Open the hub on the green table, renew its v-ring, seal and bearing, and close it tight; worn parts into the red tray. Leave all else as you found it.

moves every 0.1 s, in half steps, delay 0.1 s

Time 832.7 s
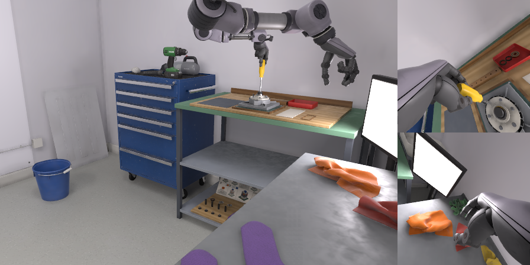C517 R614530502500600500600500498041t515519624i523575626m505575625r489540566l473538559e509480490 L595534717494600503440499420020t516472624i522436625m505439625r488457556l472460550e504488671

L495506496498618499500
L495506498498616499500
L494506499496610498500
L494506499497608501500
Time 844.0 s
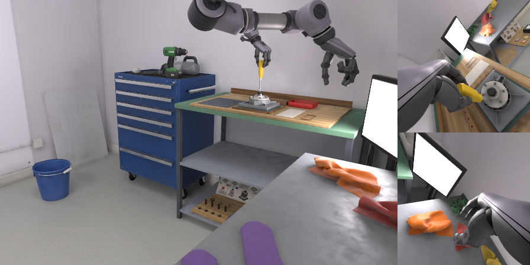C517 R614530502500600500600500498041t515519624i523575626m505575625r489540566l473538559e509480490 L594535717505600505442499581020t516472624i522436625m505439625r488457556l472460550e510470701

L498506499498622504500
L497500497498584504500
L498494495
L496494500501468503500
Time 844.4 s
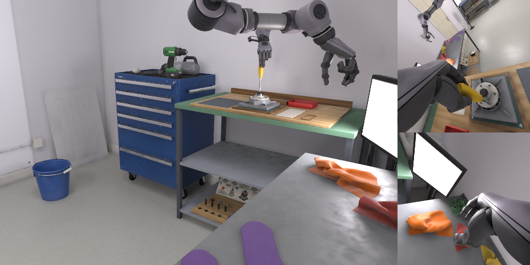C517 R614530502500600500600500498041t515519624i523575626m505575625r489540566l473538559e509480490 L594535717507600499516500599020t515472624i522436625m505439625r488457556l472460550e537468694

L504496502501412503500
L498500499499384502500t504463485
L502498496500378500500
L502496496499380497500
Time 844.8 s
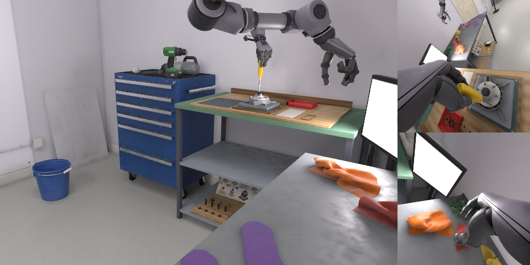C517 R613530502500600500600500498041t515519624i523575626m505575625r489540566l473538559e509480490 L594535717505600503469498595020t515472624i522436625m505439625r488457556l472460550e520470699

L502498496500386496500
L503498497500390496500
L504498495500394496500
L503498497500392496500
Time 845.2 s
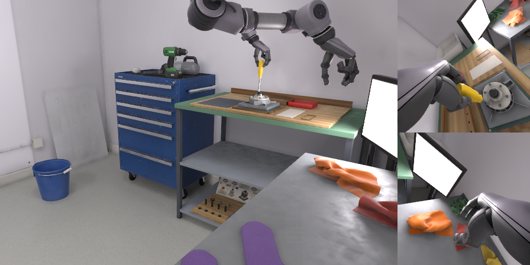C517 R613530502500600500600500498041t515519624i523575626m505575625r489540566l473538559e509480490 L594535717500600506408498539020t514472625i522437625m505438625r488457556l472460550e497471699

L503498499501388498500
L504498500501384498500
L506498501503380499500
L504500502503376499500
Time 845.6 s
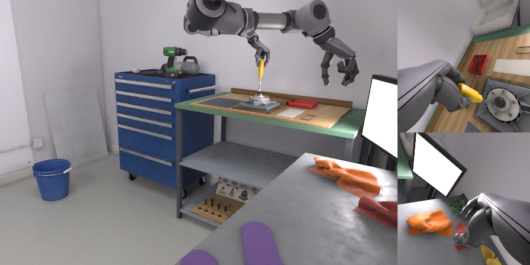C517 R613530502500600500600500498041t515519624i523575626m505575625r489540566l473538559e509480490 L594534717497600504408498461020t514472625i522437625m505438625r488457556l472460550e495482684

L504498502504378500500
L503498503504380502500
L504498502502376501500
L501498503502378501500
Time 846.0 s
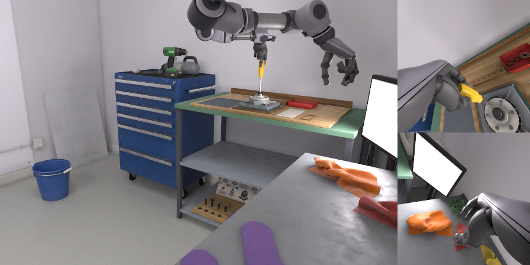C517 R613530502500600500600500498041t515519624i523575626m505575625r489540566l473538559e509480490 L594535717495600500474499404020t514472625i522437625m505438625r488457556l472460550e512489666

L499498502501378503500
L501496503501392503500
L502494501501436503500t506463484
hold
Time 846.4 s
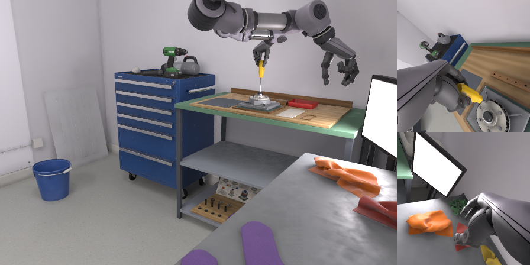C517 R614530502500600500600500498041t515519624i523575626m505575625r489540566l473538559e509480490 L594534718496600496555499416020t514472625i522437625m505438625r488457556l472460550e535484665

hold
hold
L500502500
L498504499498500499500
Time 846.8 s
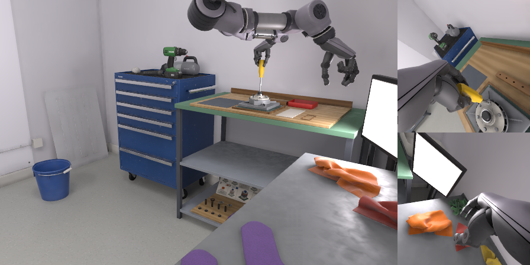C517 R614530502500600500600500498041t515519624i523575626m505575625r489540566l473538559e509480490 L594534718496600496563499422020t514472625i522437625m505438625r488457556l472460550e538483665

L496506498
L498506499498508499500
L501506498500548500500
L501506498500594500500
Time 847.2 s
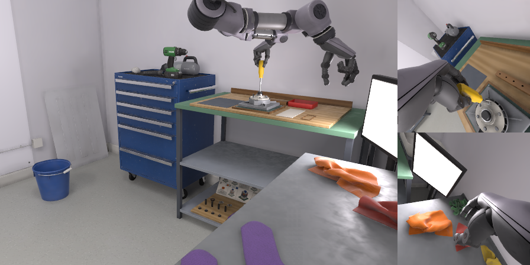C517 R614530502500600500600500498041t515519624i523575626m505575625r489540566l473538559e509480490 L594535718496600495561498421020t514472625i522437625m505438625r488457556l472460550e537483665

L497506497500616500500
L497506497500624500500
L498506495498624499500
L498506495498624499500
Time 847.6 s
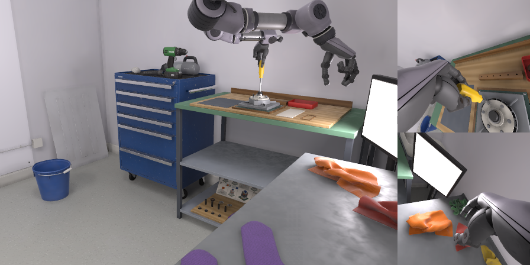C517 R614530502500600500600500498041t515519624i523575626m505575625r489540566l473538559e509480490 L594535718493600499490499401020t514472625i522437625m505438625r488457556l472460550e518489665

L497506497498622499500
L497506497498624499500
L495506496498622499500t507463484
L495506496496620498500
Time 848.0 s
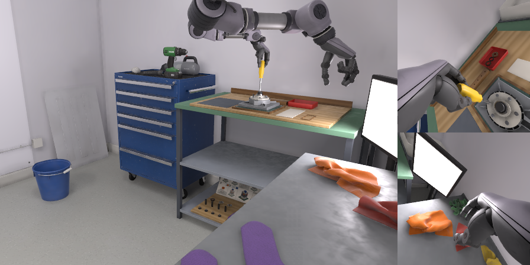C517 R614530502500600500600500498041t515519624i523575626m505575625r489540566l473538559e509480490 L595535717494600505416498446020t514472625i522437625m505438625r488457556l472460550e498485678

L495506498496614498500
L494506499498608499500
L494506499497606501500
L496506500497610501500
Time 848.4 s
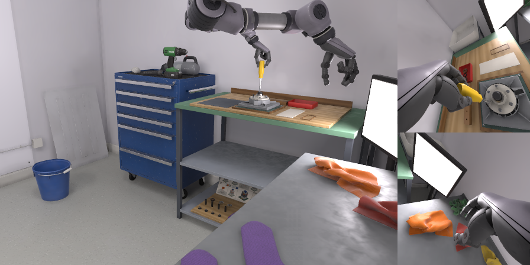C517 R614531503500600500600500498041t515519624i523575626m505575625r489540566l473538559e509480490 L594535717499600508403498526020t515472625i522437625m505439625r488457556l472460550e496473696

L496506500496616500500
L496506500496618500500
L497506501497620501500
L498506499499622502500
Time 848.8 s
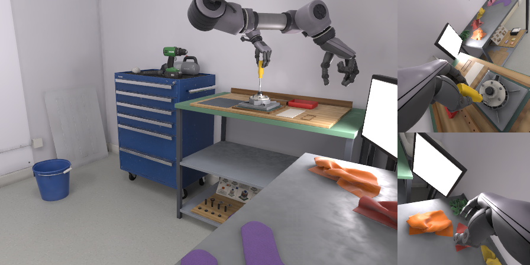C517 R614530502500600500600500498041t515519624i523575626m505575625r489540566l473538559e509480490 L594535717505600505453498588020t516472625i522437625m505439625r488457556l472460550e514470700

L498504495498602504500m500512494
L496504494498556504500
hold
hold
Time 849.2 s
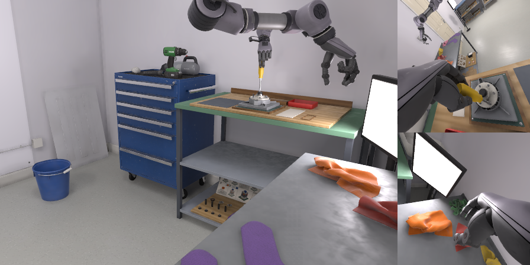C517 R614530502500600500600500498041t515519624i523575626m505575625r489540566l473538559e509480490 L594535717507600500519499598020t516472625i522436625m505439625r488457556l472460550e537468694

hold
L499490497
L501478498499492502500
L511480500502450501500
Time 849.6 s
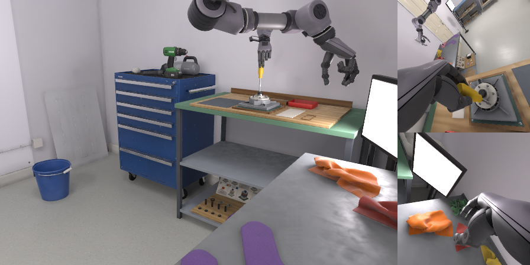C517 R614530502500600500600500498041t515519624i523575626m505575625r489540566l473538559e509480490 L594535717506600500520499598020t516472625i522436625m505439625r488457556l472460550e537468694

L522492499502406501500
L524500491500382500500t504463484
L528500486499376497500
L525500483499380497500
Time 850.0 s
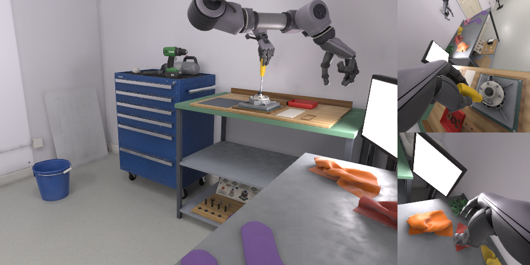C517 R613530502500600500600500498041t515519624i523575626m505575625r489540566l473538559e509480490 L597532717503600505464496593020t515472625i522436625m505439625r488457556l472460550e522470698

L524500480499382497500
L521500477500384496500
L519498473500386496500
L516498474502384496500
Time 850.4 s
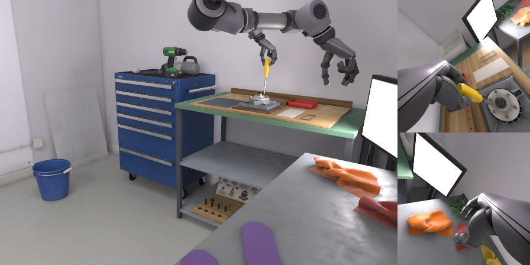C517 R613530502500600500600500498041t515519624i523575626m505575625r489540566l473538559e509480490 L602533713498600506405497532020t514472624i522436625m505438625r488457556l472460550e505476693

L512498473503380497500
L508500473503374499500
L503500473503374499500
L498498475504376502500
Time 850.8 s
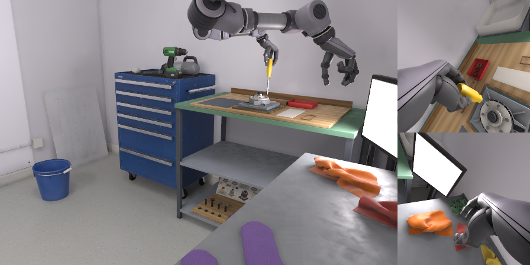C517 R613530502500600500600500498041t515519624i523575626m505575625r489540566l473538559e509480490 L604532707495600503414497449020t514472624i522436625m505438625r488457556l472460550e507488670

L492498474504380502500
L489498475504376502500
L486500478501378503500
L490500487501380503500
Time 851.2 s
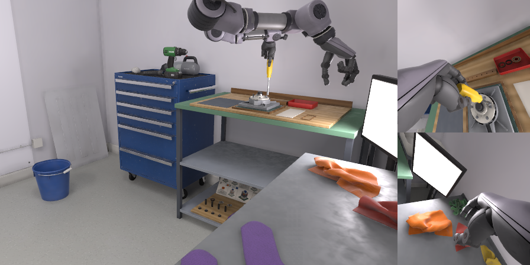C517 R613530502500600500600500498041t515519624i523575626m505575625r489540566l473538559e509480490 L602533702495600498487498401020t514472624i522436625m505438625r488457556l472460550e524490652

L495500496501382503500t507463484
L498498499501420503500
L499498502501462503500
hold
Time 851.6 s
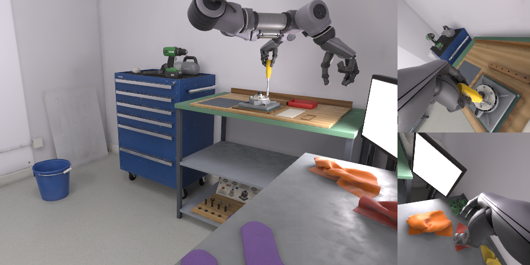C517 R614530502500600500600500498041t515519624i523575626m505575625r489540566l473538559e509480490 L601533700497600495560498420020t515472625i522436625m505438625r488457556l472460550e541484653

L500500500499500502500
hold
hold
L500500500
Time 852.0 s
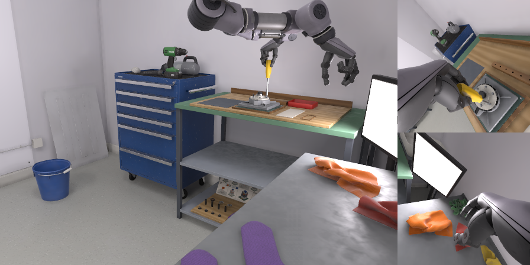C517 R613530502500600500600500498041t515519624i523575626m505575625r489540566l473538559e509480490 L601533700496600495563498422020t515472625i522436625m505438625r488457556l472460550e542484653

L500504500
L500506500
L498506499500508500500
L501506498498550499500
L500508496498594499500
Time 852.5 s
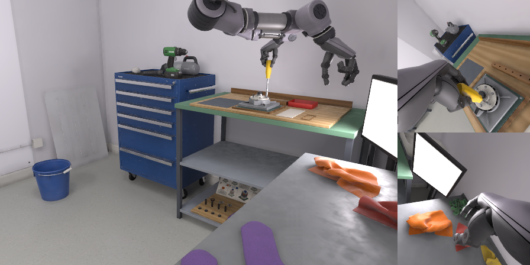C517 R614530502500600500600500498041t515519624i523575626m505575625r489540566l473538559e509480490 L601533700496600495561498421020t515472625i522436625m505438625r488457556l472460550e542484653

L498508495500618500500
L498508495500622500500
L498508495501624498500
L495506496499624497500
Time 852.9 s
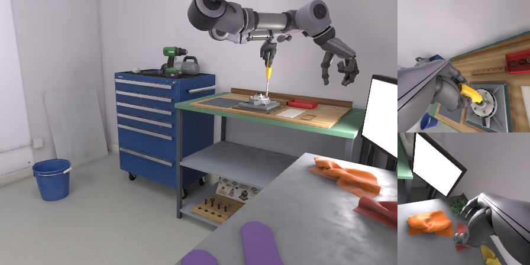C517 R614530502500600500600500498041t515519624i523575626m505575625r489540566l473538559e509480490 L601534700493600498490498401020t515472625i522436625m505438625r488457556l472460550e524490650

L495506496498622499500
L495506496498622499500
L495506496498622499500
L495508496498624499500
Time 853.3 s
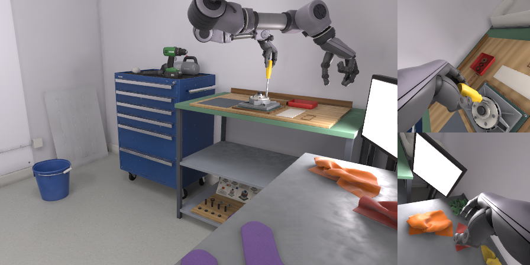C517 R614530502500600500600500498041t515519624i523575626m505575625r489540566l473538559e509480490 L601534700494600504416497446020t515472625i522436625m505438625r488457556l472460550e506491661

L495506498498622499500
L492508499497620501500
L493508501497622501500
L494506499496624500500
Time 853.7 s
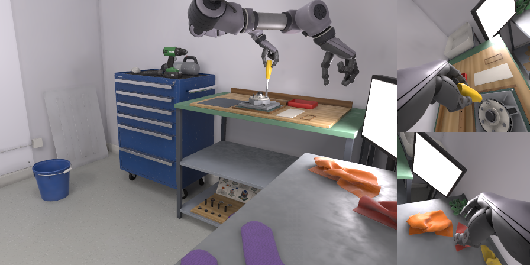C517 R614530502500600500600500498041t515519624i523575626m505575625r489540566l473538559e509480490 L601534699499600508405497532020t515472625i522437625m505438624r488457556l472460550e502482683

L494506499496624500500
L495506502497624501500
L497506501499624502500t505462483m500512495
L496506498498614504500
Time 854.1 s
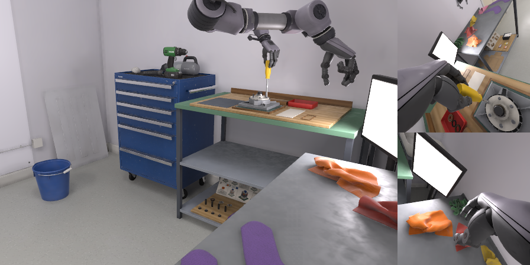C517 R614531502500600500600500498041t515519624i523575626m505575625r489540566l473538559e509480490 L601534700506600505466497594020t515472625i522437625m505438624r488457556l472460550e519477690

L497506497498574504500
L497504497498530504500
hold
hold
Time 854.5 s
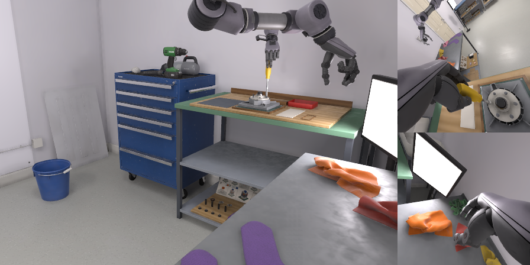C517 R614530502500600500600500498041t515519624i523575626m505575625r489540566l473538559e509480490 L601534700506600500520498598020t514472624i522436625m505438625r488457556l472460550e537474685

L498500499
L498494499502492501500
L500494500502450501500
L502498501500406500500
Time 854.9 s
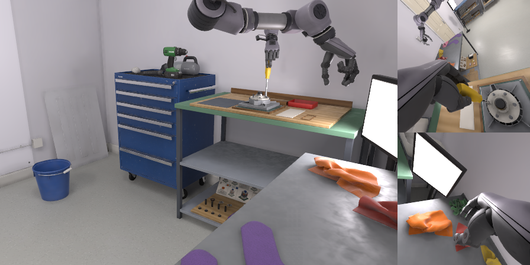C517 R614530502500600500600500498041t515519624i523575626m505575625r489540566l473538559e509480490 L600533700506600501518498598020t514472624i522436625m505438625r488457556l472460550e536475685

L498500499500382500500
L500500496499378497500
L502498495499376497500
L503498499499380497500
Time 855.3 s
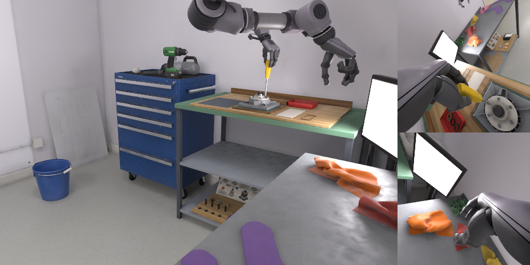C517 R614530502500600500600500498041t515519624i523575626m505575625r489540566l473538559e509480490 L601533700502600506443497582020t514472624i522436625m505438625r488457556l472460550e513478691

L505498498502380496500
L503500497502380496500
L503500499501378498500
L502498501503378499500t507463483
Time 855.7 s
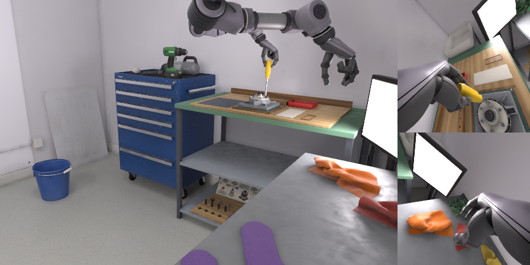C517 R613530502500600500600500498041t515519624i523575626m505575625r489540566l473538559e509480490 L601533699497600505400497509020t514472624i522436625m505438625r488457556l472460550e500484679

L504498502503378499500
L502500501504376500500
L501498503504374502500
L502498501504378502500
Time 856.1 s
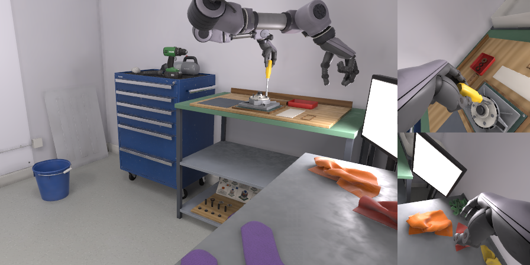C517 R613530502500600500600500498041t515519624i523575626m505575625r489540566l473538559e509480490 L601533700495600501431497428020t515472624i522436625m505438625r488457556l472460550e509491657

L503498503504378502500
L502498501502378501500
L499496502501378503500
L499496502501384503500
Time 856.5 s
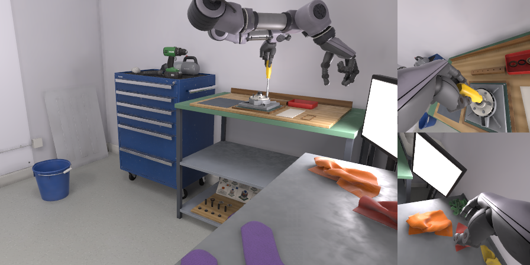C517 R614530502500600500600500498041t515519624i523575626m505575625r489540566l473538559e509480490 L601533700496600496512497401020t515471624i522436625m505438625r488457556l472460550e529489650

L499496502501428503500
L497498501501472503500
hold
L502498501
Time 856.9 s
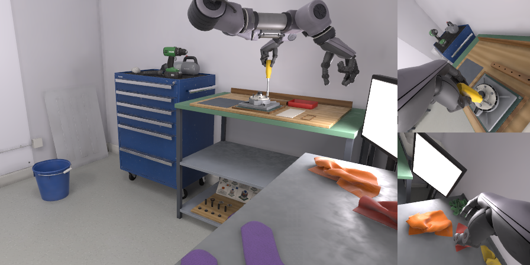C517 R614530502500600500600500498041t515519624i523575626m505575625r489540566l473538559e509480490 L601533700497600495563498422020t515471624i522436625m505438625r488457556l472460550e542484653

hold
hold
L500502500501500503500
L502504501
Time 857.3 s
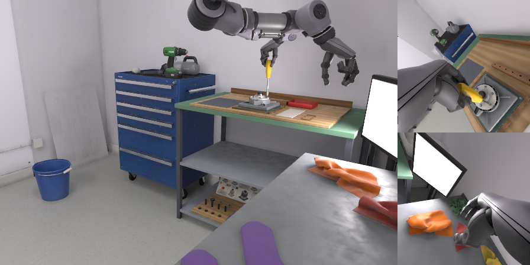C517 R613530502500600500600500498041t515519624i523575626m505575625r489540566l473538559e509480490 L601533700497600495563498422020t515471624i522436625m505438625r488457556l472460550e542484653

L503506499
L500506500500508500500
L499506497500550500500
L499506497500594500500
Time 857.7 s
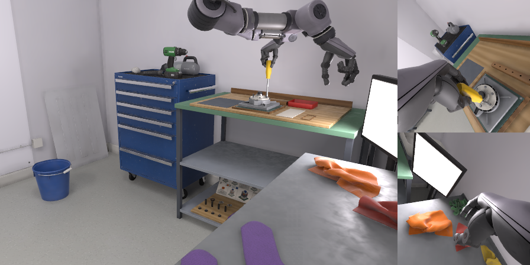C517 R614530502500600500600500498041t515519624i523575626m505575625r489540566l473538559e509480490 L601534700496600496561499421020t515471624i522436625m505438625r488457556l472460550e542483653

L498506495500616500500
L498506495500624500500
L495506496500622500500
L495506496500622500500
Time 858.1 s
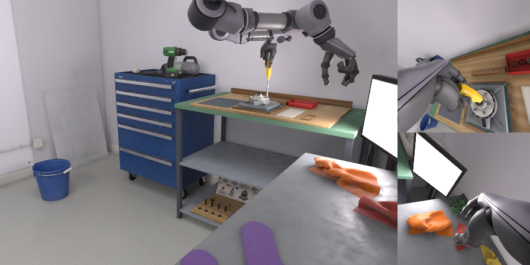C517 R614530502500600500600500498041t515519624i523575626m505575625r489540566l473538559e509480490 L602534700494600500489499401020t515471624i522436625m505438625r488457556l472460550e524490650

L495506496498622499500
L495506496498624499500
L495506498498622499500
L495506496498622499500
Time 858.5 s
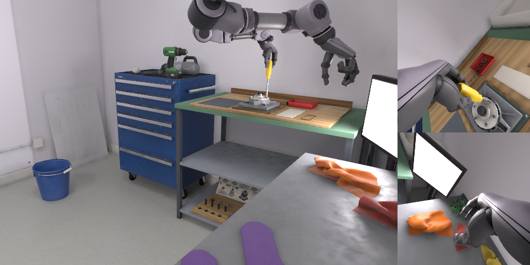C517 R614530502500600500600500498041t515519624i523575626m505575625r489540566l473538559e509480490 L601534700495600505415498447020t515471624i522436625m505438625r488457556l472460550e505491661

L495506498498622499500
L492506499496624500500
L493506501496622500500
L495506502497622501500
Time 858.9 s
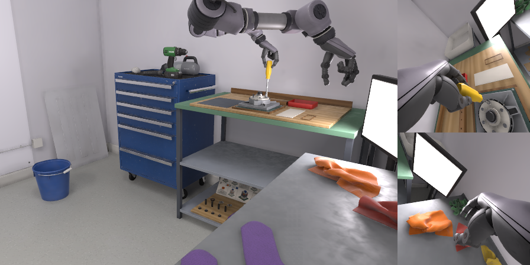C517 R614530502500600500600500498041t515519624i523575626m505575625r489540566l473538559e509480490 L601534699500600507405498532020t515471624i522436625m505438625r488457556l472460550e501482683

L496506500497620501500
L496506500497622501500
L496506500497622501500
L496504500499614502500
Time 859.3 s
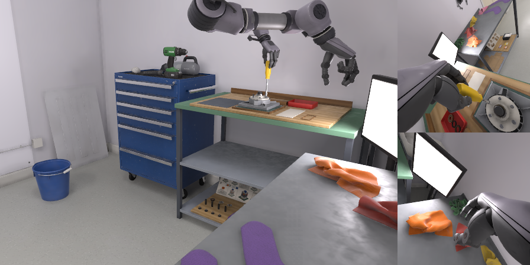C517 R614530502500600500600500498041t515519624i523575626m505575625r489540566l473538559e509480490 L601534700506600504466498594020t515472624i522436625m505438625r488457556l472460550e520477690

L497498497498576504500
L497494497498520504500
L499496502501456503500
L501498503502406501500
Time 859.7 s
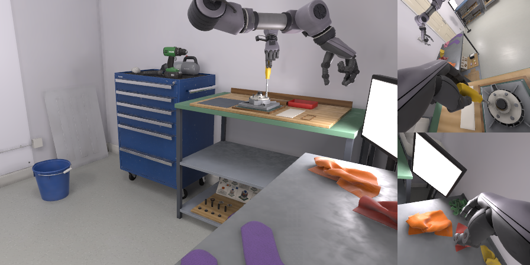C517 R614530502500600500600500498041t515519624i523575626m505575625r489540566l473538559e509480490 L600534699507600499518499598020t515471624i522436625m505438625r488457556l472460550e536475686

L499500497500382500500
L500498496498376499500
L502498496499378497500
L503498497499378497500
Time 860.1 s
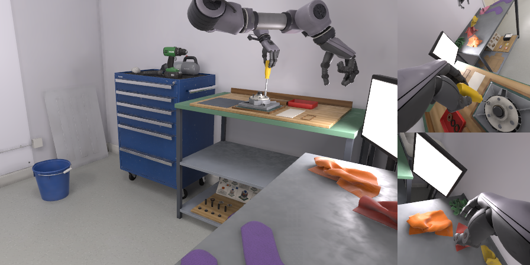C517 R613530502500600500600500498041t515519624i523575626m505575625r489540566l473538559e509480490 L600534700503600505444497583020t515471624i522436625m505438625r488457556l472460550e513477691

L504500495499378497500
L504498495502376496500
L503498499503380497500
L502498501503378499500
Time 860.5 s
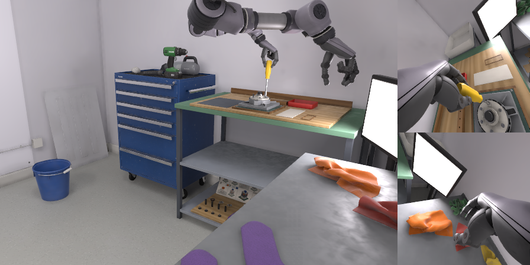C517 R613530502500600500600500498041t515519624i523575626m505575625r489540566l473538559e509480490 L601534700498600505400498509020t515471624i522436625m505438625r488457556l472460550e500484679

L504500502503376499500
L504500502503378499500
L504498502504378502500
L502498501504376502500
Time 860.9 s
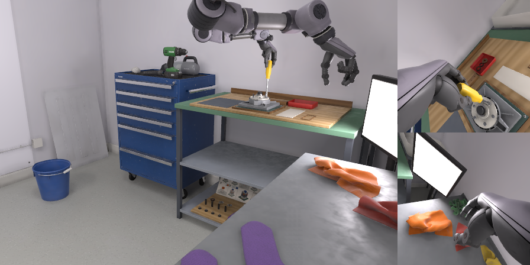C517 R613530502500600500600500498041t515519624i523575626m505575625r489540566l473538559e509480490 L601534700495600502431498428020t515471624i522436625m505438625r488457556l472460550e508491657

L502498501504380502500
L499498502502380501500
L501496503501378503500
L500496500501386503500
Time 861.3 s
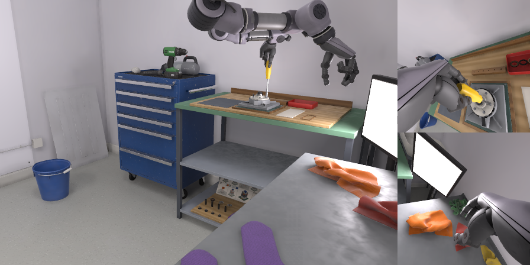C517 R613530502500600500600500498041t515519624i523575626m505575625r489540566l473538559e509480490 L601534700495600498513498401020t515471624i522436625m505438625r488457556l472460550e529489650

L500496500501428503500
hold
hold
hold
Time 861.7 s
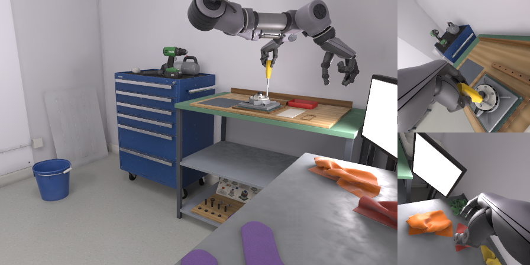C517 R614530502500600500600500498041t515519624i523575626m505575625r489540566l473538559e509480490 L601533700496600496563499422020t515471624i522436625m505438625r488457556l472460550e542484653

hold
L498502499
L496504498502500501500
L496506498
